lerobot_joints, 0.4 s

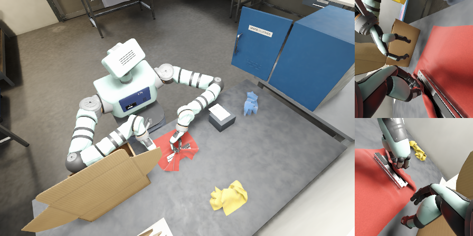R joints 93 51 -68 134 102 -116 135, 411 -64 72, -14 -1 -99, 99 7 -14, 39, tips 12 14 105, 18 65 106, 3 66 106. L joints 76 61 -59 125 86 -61 1, 476 59 61, 43 -1 -90, 1 100 0, 0, tips 13 -36 104, 18 -47 105, 3 -47 104. Torso joints 176. Base. Camera 884 -138 925, -54 28 -79, 54 84 -7
{"right_j1.pos": 92.8, "right_j2.pos": 51.3, "right_j3.pos": -68.3, "right_j4.pos": 133.7, "right_j5.pos": 102.1, "right_j6.pos": -115.9, "right_j7.pos": 135.1, "right_grip.pos": 49, "right_thumb_x.pos": 12.1, "right_thumb_y.pos": 13.5, "right_thumb_z.pos": 104.7, "right_index_x.pos": 18.0, "right_index_y.pos": 65.2, "right_index_z.pos": 105.5, "right_middle_x.pos": 3.4, "right_middle_y.pos": 65.5, "right_middle_z.pos": 105.6, "left_j1.pos": 76.2, "left_j2.pos": 61.0, "left_j3.pos": -59.1, "left_j4.pos": 124.5, "left_j5.pos": 85.9, "left_j6.pos": -61.2, "left_j7.pos": 0.6, "left_grip.pos": 0, "left_thumb_x.pos": 12.6, "left_thumb_y.pos": -35.7, "left_thumb_z.pos": 103.6, "left_index_x.pos": 18.0, "left_index_y.pos": -46.9, "left_index_z.pos": 104.8, "left_middle_x.pos": 3.2, "left_middle_y.pos": -47.3, "left_middle_z.pos": 104.5, "t1.pos": 175.9, "forward.pos": 0.0, "left.pos": 0.0, "turn_left.pos": 0.0}

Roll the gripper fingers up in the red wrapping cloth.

{"right_j1.pos": 92.5, "right_j2.pos": 51.2, "right_j3.pos": -68.4, "right_j4.pos": 133.6, "right_j5.pos": 101.8, "right_j6.pos": -115.8, "right_j7.pos": 135.1, "right_grip.pos": 49, "right_thumb_x.pos": 12.2, "right_thumb_y.pos": 13.2, "right_thumb_z.pos": 104.7, "right_index_x.pos": 18.0, "right_index_y.pos": 65.4, "right_index_z.pos": 105.5, "right_middle_x.pos": 3.4, "right_middle_y.pos": 65.6, "right_middle_z.pos": 105.5, "left_j1.pos": 73.9, "left_j2.pos": 61.6, "left_j3.pos": -60.1, "left_j4.pos": 127.9, "left_j5.pos": 79.5, "left_j6.pos": -59.9, "left_j7.pos": 3.4, "left_grip.pos": 1, "left_thumb_x.pos": 13.1, "left_thumb_y.pos": -38.7, "left_thumb_z.pos": 102.5, "left_index_x.pos": 17.5, "left_index_y.pos": -44.3, "left_index_z.pos": 103.9, "left_middle_x.pos": 3.2, "left_middle_y.pos": -46.7, "left_middle_z.pos": 104.3, "t1.pos": 177.0, "forward.pos": 0.0, "left.pos": -0.2, "turn_left.pos": 0.0}
